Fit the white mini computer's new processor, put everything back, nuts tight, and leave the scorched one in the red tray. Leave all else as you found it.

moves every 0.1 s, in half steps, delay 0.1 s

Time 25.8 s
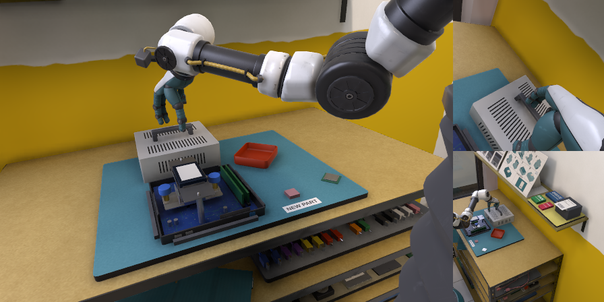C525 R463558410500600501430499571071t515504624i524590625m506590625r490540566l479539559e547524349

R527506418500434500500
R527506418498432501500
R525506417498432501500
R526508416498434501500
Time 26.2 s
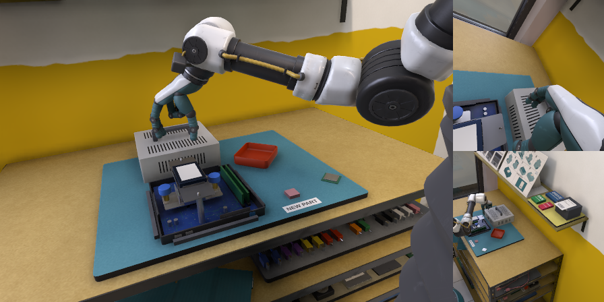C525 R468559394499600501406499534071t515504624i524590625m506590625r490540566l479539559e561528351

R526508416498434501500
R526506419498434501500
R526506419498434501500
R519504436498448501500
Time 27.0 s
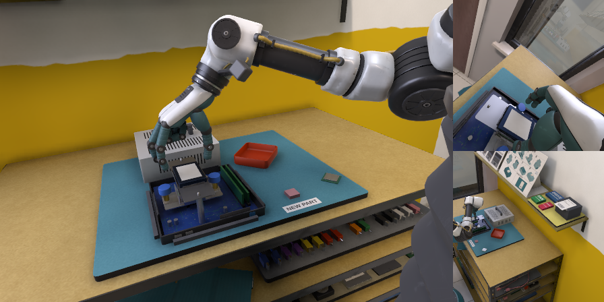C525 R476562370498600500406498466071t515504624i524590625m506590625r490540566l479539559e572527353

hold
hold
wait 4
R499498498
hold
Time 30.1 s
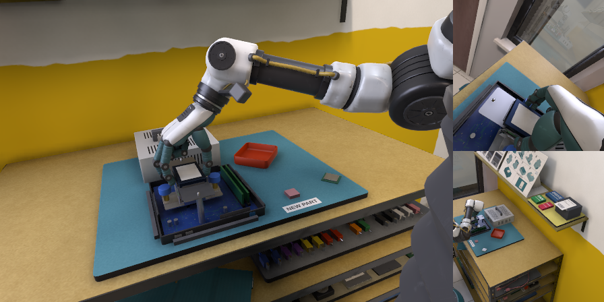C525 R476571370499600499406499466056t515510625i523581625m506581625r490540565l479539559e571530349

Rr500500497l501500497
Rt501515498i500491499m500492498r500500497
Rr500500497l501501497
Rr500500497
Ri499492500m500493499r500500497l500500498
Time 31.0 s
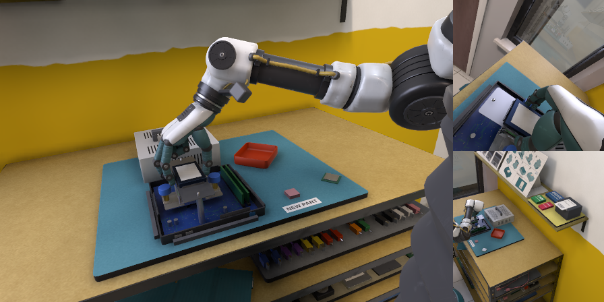C525 R476570370499600499406498466054t515511624i524580626m507581625r490541558l479540553e571530349

R500470500501502502500
R497468511501510502500
R496470521500520500500r499501499l500501499
R492476534500530500500
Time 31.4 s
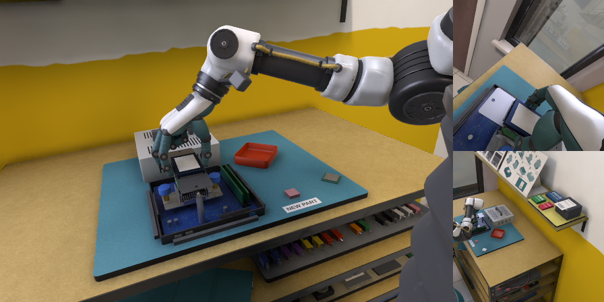C525 R475565371498600499405498468054t515511624i523580626m507581625r490541557l478541552e572528352

R491484544500536500500
R488490548500538500500
R486492549500540500500
R488492548502540499500
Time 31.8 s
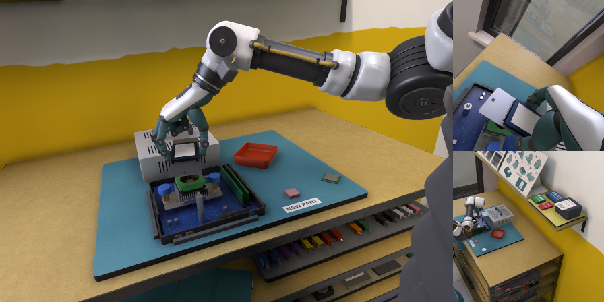C525 R474562379498600499400498491054t515511624i523580626m507581625r490542556l478542551e571527353

R490492547502540499500
R488490548503540501500
R490490547501540502500
R488490548500540500500
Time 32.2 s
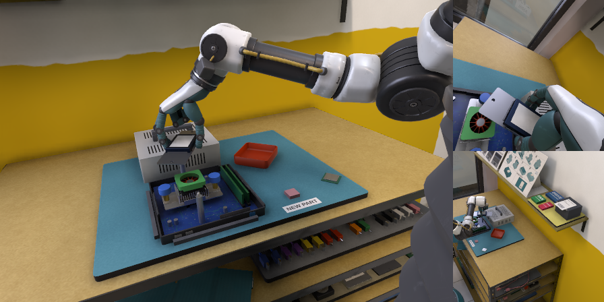C525 R471562389498600500402498518054t515511624i523580626m507581625r490542556l478542551e567527353

R490490547500540500500
R488490548502540499500
R490490547502540499500
R488490548502540499500
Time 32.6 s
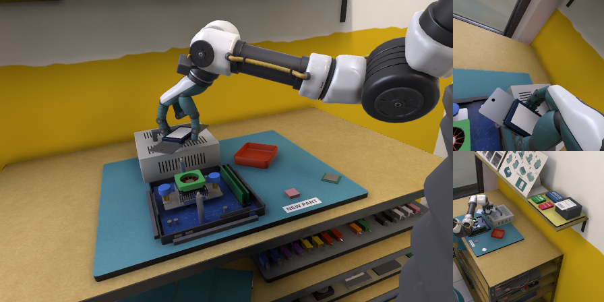C525 R469560399498600500410498544054t515511624i523580626m507581625r490542556l478542551e561527352

R490490547502540499500
R488490548503540501500
R490490547501540502500
R490490547501540502500
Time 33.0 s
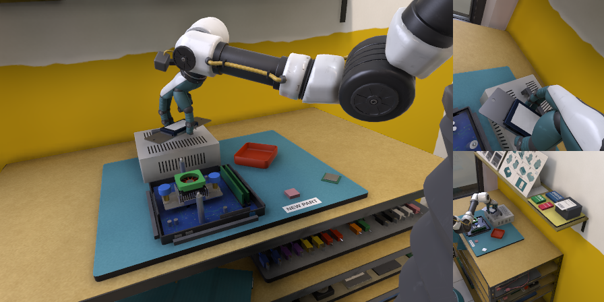C525 R467559410499600501426499568054t515511624i523580626m507581625r490542556l478542551e552525351

R491488549500540500500
R488490548502540499500
R490492547502540499500t500515498r500501500
R490504540502536499500
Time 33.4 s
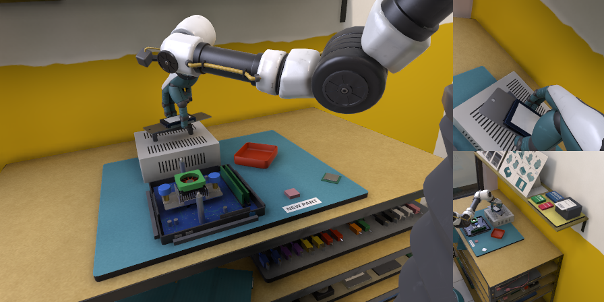C525 R464558420499600501448499585054t515511624i523580626m507581625r490542556l478542551e542521351

R494514533500528500500
R498516517500516500500
R501512506
R503510496
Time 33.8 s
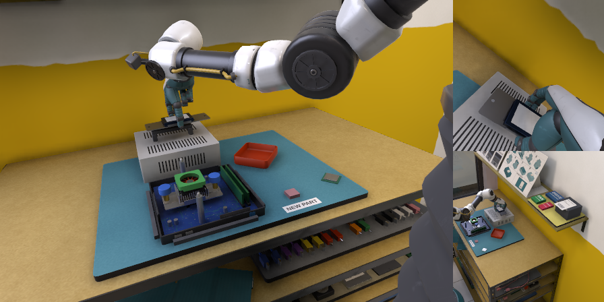C525 R463561427500600501465499594054t514511624i523580626m507581625r490543556l478542551e533515351

R503508496503500501500
R503504496
hold
hold
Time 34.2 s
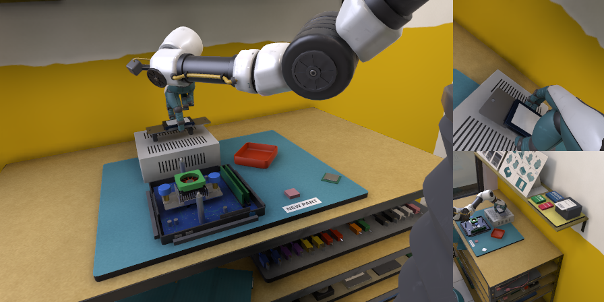C525 R463563427500600502466498594054t514511624i523580626m507581625r490543556l478542551e533516350

hold
hold
hold
R503494496
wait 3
Rt501508500i500496500m500496500
Rt500501500i500499500m500499500
R503492496t500498500i500502500m500502500
Rt500496500i500504500m500504500
R501490497t500496500i500505500m500504500
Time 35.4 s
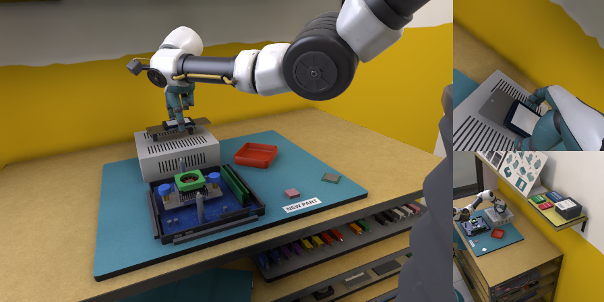C525 R463563427500600502466498594058t514509624i524582626m507582626r490543556l478542551e533516350

R501484497t500498500m500503500r500500501l500500501
R503470494r500499502l501498503
R506458485r500498506l501498505
R511460459r500499504l500499503
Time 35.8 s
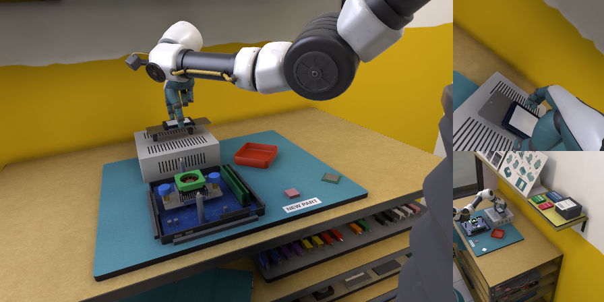C525 R463560426499600502466498594064t514507624i524586626m507586625r490542558l478540553e534516350

R517472433t501501500l500500502
R521486410497500499500r500500502l500500502
R523492402
R525502401r500500502
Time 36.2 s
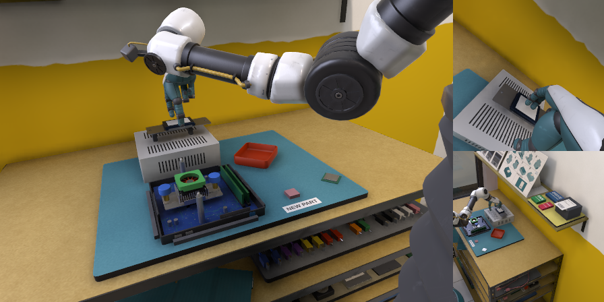C525 R466555413499600502466498594064t515507624i524586626m507586625r490541562l478540557e540523347

R524512399r500500502l500500502
R523518402r500500502
R525522401l501500501
R523524402497500499500r500499501l501500501
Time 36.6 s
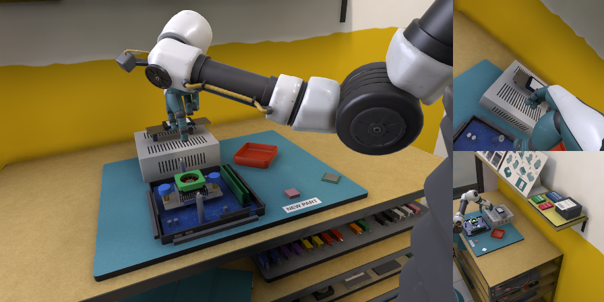C525 R470558394499600502466498594064t515507624i524586626m507586625r490541565l478540559e547532336

R523524402r500499501
R523526402
R522524412
R515516441
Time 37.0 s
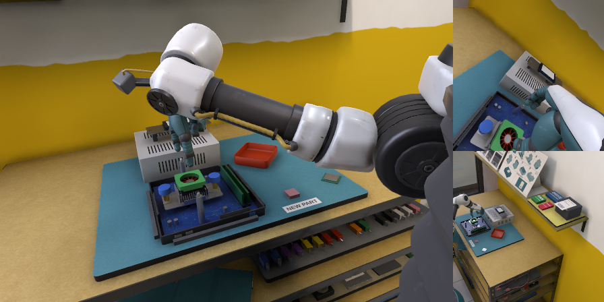C525 R475563375500600501466499594064t515507624i524586626m507586625r490540566l479540560e552538321

hold
hold
hold
hold
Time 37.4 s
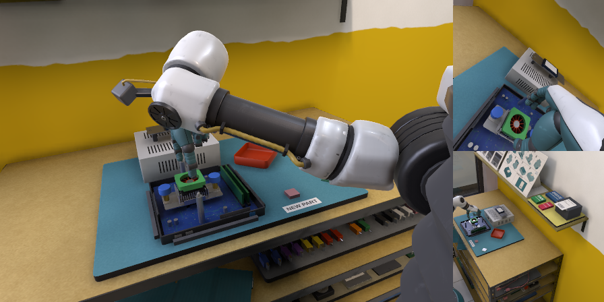C525 R476565370500600500466500594064t515507624i524586626m507586625r490540566l479540560e554540314

hold
hold
R498498497
hold
hold
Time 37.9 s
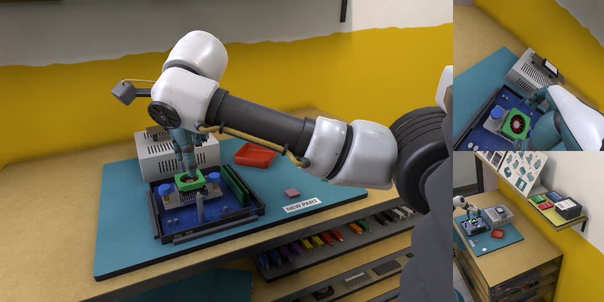C525 R476565370500600500466500594064t515507624i524586626m507586625r490540566l479540560e554540314

hold
R501510497
R501522497
R501528497
R501526497
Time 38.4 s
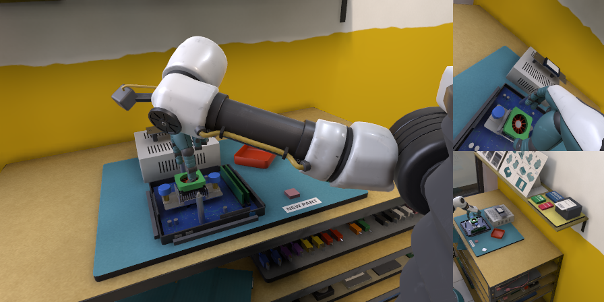C525 R476567370500600500466500594064t515507624i524586626m507586625r490540566l479540560e554540313

R501522497
R502518499
hold
R501502497
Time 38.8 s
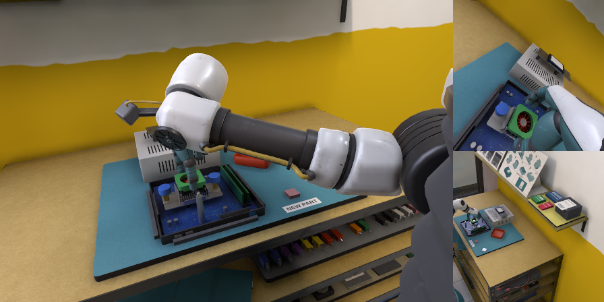C525 R476572370500600500466500594064t515507624i524586626m507586625r490540566l479540560e556541313

hold
hold
hold
Rt500506500i500496500m500495500
hold
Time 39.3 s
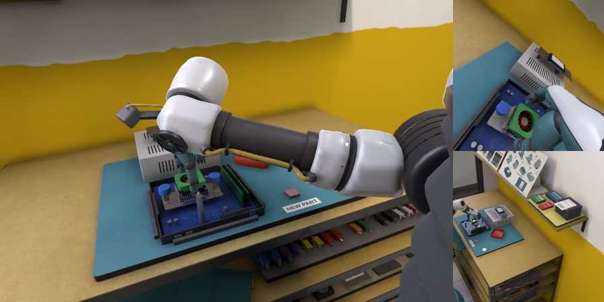C525 R476573370500600500466500594063t515507624i524586626m507586625r490540566l479540560e556541313

Rt500505500i500496500m500495500
Rt500504500i500495500m500495500
Rt500504500m500495500
Rt500499500i500495500m500499500
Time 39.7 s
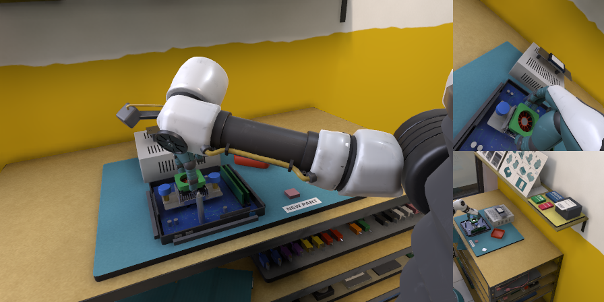C525 R476573370500600500466500594052t515513624i524580626m507580626r490540566l479540560e556541313

Rt500502500i500499500m500499500
Rt500508500i500498500m500497499r500500499l500500499
Rt501513499i500496499m500494498r500500497l500500497
Rt501514498i499494499m499493498
Rt501514498i499493499m499492498r500500497l501500497
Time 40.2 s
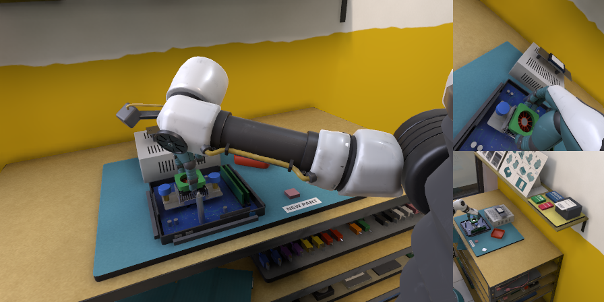C525 R476573370500600500466500594050t515514625i524579625m507579625r490540564l479540558e556541313

Rr500500497
Rl501501498
Rr500500497l500501498
hold
R500494500t500514498r500501497l500500498
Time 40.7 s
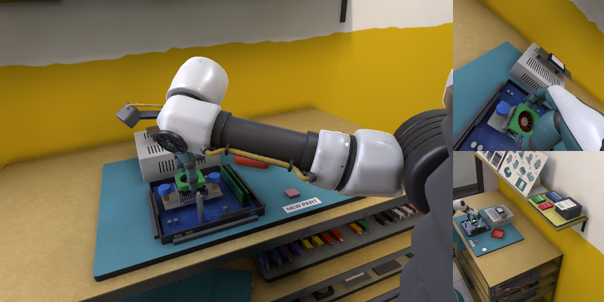C525 R476573370500600500466500594049t516514624i523579625m506578625r490540560l479541554e556541313

R500486500
R496478497499498498500l500501498
R478472494499494498500
R456472491500488500500r500501499
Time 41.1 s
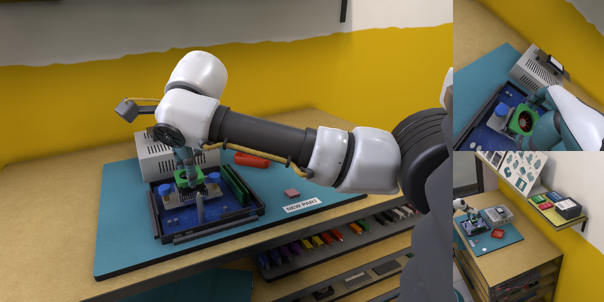C525 R475571370500600500465500594049t515514624i523579625m506578625r490541557l478541552e555540313

R429482487500480500500
R409492485500474500500
R403502486500472500500m500493499r499501499l500500499
R405512487501474502500
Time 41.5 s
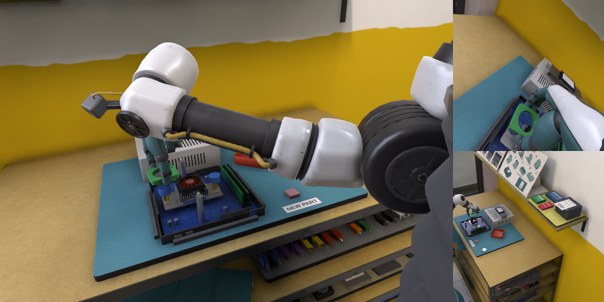C525 R460568368501600500452501588049t515514624i523579625m506578625r490542557l478542551e545537313

R416532485501476502500
R426548487501478502500
R440560488500482500500
R454558492501488502500
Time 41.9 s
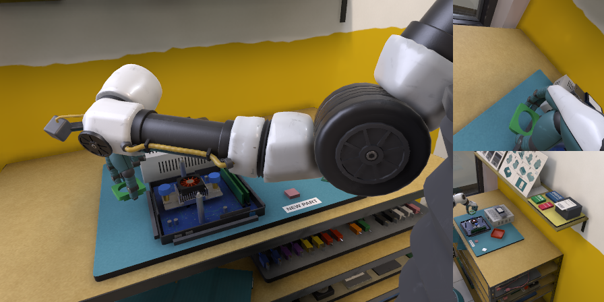C525 R444576366501600500439500579049t515514624i523579625m506579625r490542556l478542551e533532314

R474544494501494502500
R491526496
R501514497
R503510498
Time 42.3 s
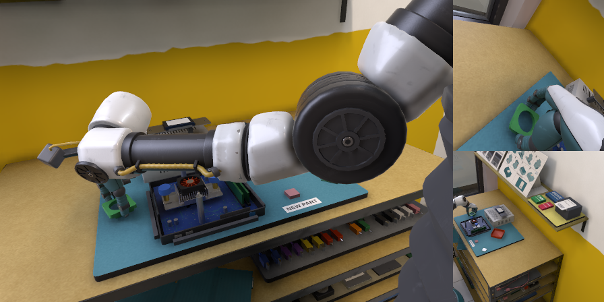C525 R439584365501600500435500576049t515514624i523579625m506579625r490542556l478542551e528528314

R503506498
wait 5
R503498498
hold
hold
hold
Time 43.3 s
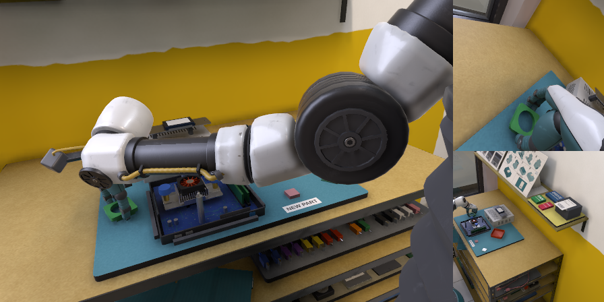C525 R439585365500600500435500576049t515514624i523579625m506579625r490542556l478542551e528529314

Rt500507500i500496500m500496500
R502496499t500499500i500499500m500499500
Rt500498500i500502500m500502500
R502494499t500497500i500505500m500505500
R501490497
R501484497r500500501l500500501
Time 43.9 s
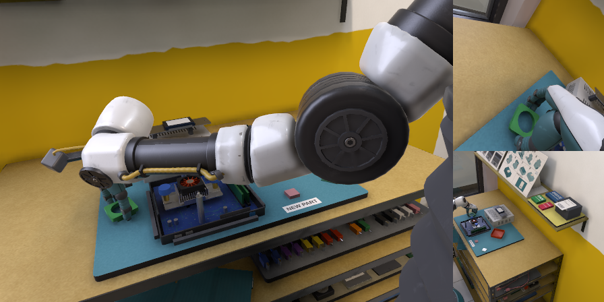C525 R439585365500600500436500576054t515511624i523581626m506581625r490542556l478542551e528529315

R508468498r500500503l500499504
R521452500500504500500r500499504l501497504
R541440504500512500500r500498507l501499504
R561438507500518500500r500500504
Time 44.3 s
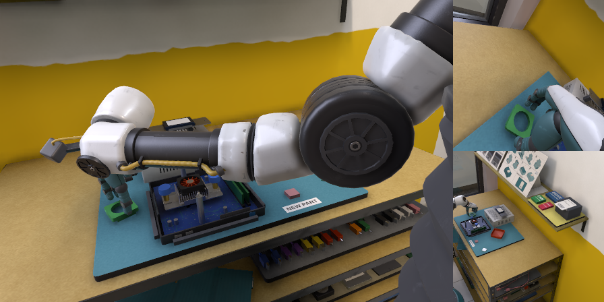C525 R441580366500600500436500577058t515510625i523584626m506583626r490542559l478540554e530530314

R577444507500520500500r500500503l500500502
R583452508500522500500r500500502l500500502
R589466512499524498500r500500502
R592480512499526498500r500500502l501500502
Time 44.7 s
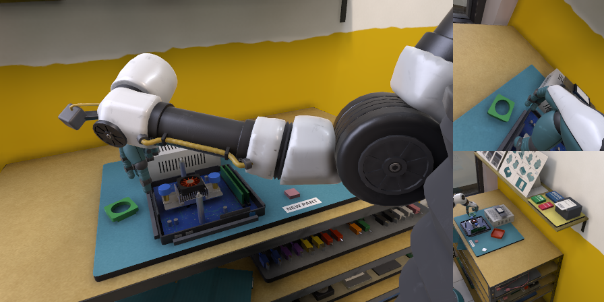C525 R454570367500600500447500585058t515510625i523584626m506584626r490541564l478540557e540535313

R596490512500528500500
R593492510502526499500r500499501
R561494507502516499500
R525496500
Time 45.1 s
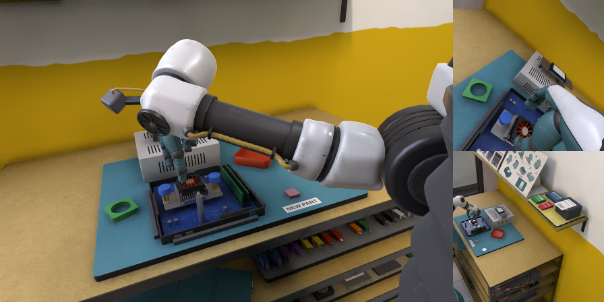C525 R473567370500600500463500593058t515510625i523584626m506584626r490541566l479540559e552540313

R502498499499502498500
hold
hold
R501510497
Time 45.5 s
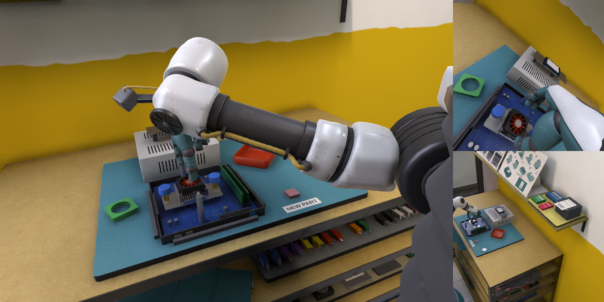C525 R476567370500600500466500594058t515510625i523584626m506584626r490540566l479540559e554540314

R501520497500502500500
R501530497
R501526497
R501524497
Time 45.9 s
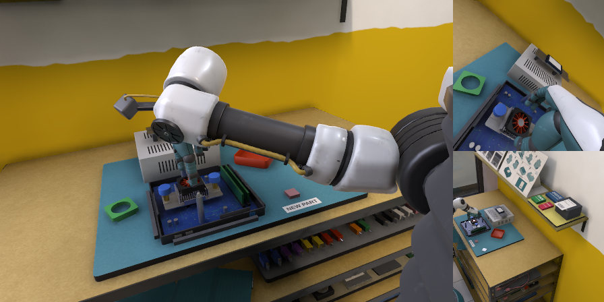C525 R476571370501600500467500594058t515510625i523584626m506584626r490540566l479540559e555540313

R501518497
hold
hold
R499496498
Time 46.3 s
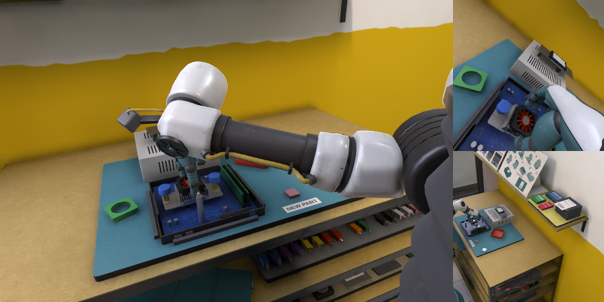C525 R476575370501600500467501594058t515510625i523584626m506584626r490540566l479540559e556541313

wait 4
R500496500
hold
R499496498
hold
hold
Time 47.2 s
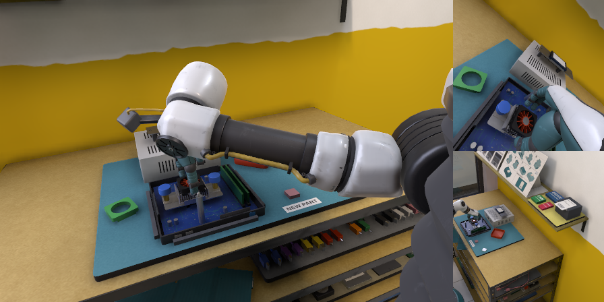C525 R476575370501600500467500594058t515510625i523584626m506584626r490540566l479540559e556541313

hold
Rt500505500i500495500m500495500
hold
Ri500495500m500495500
Rt500504500i500495500m500494500
Rt500504500i500495500m500494500
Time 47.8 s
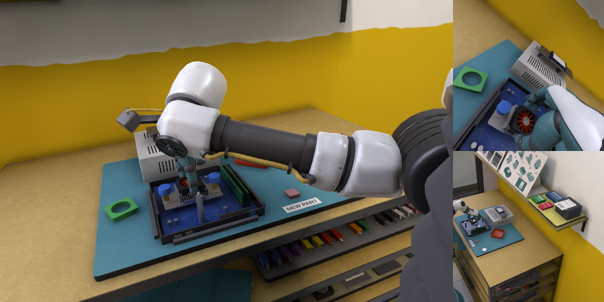C525 R476575370501600500467500594049t515514625i523579626m506579626r490540566l479540559e555541313

Rt500504500i500495500m500494500
Rt500502499i500499499m500498499
Rt500507499i500497499m500497498r500500499
Rt501513498i500495499m500495498r500500497l500500497
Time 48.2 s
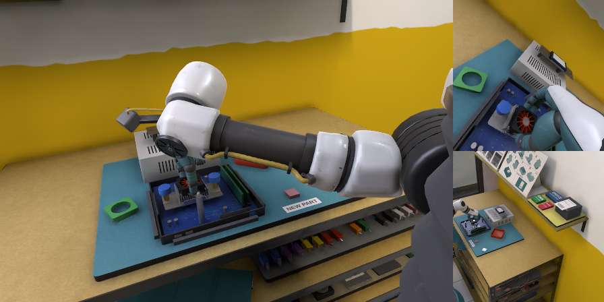C525 R476575370501600500467500594045t515515625i524575626m506575626r490540566l479540559e555541313

Rt501514498i500494499m500494498
Rm500493498r500500497
Ri499493499r500500497l501501498
Rl501501498
